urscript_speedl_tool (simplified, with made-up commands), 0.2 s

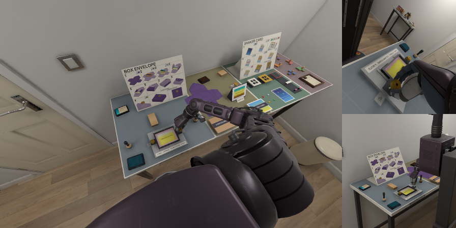R 56 653 307, -1 100 0, -87 -1 -50, 18, tips 13 22 105, 20 53 105, 6 52 105, -9 36 47, -18 35 43. Base. Head -29 57. Camera 712, 0 84 54, 100 0 0

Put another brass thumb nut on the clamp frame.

speedl(in_tool([0.002, 0.000, 0.006, 0.06, 0.00, -0.07]), a=5)
rq_move(245)
set_thumb([0.000, 0.000, 0.000])
set_index([0.000, 0.000, 0.000])
set_middle([0.000, 0.000, 0.000])
set_ring([0.000, 0.000, 0.000])
set_little([0.000, 0.000, 0.000])
set_base([0.000, 0.000, 0.00])
set_head([0.00, 0.00])
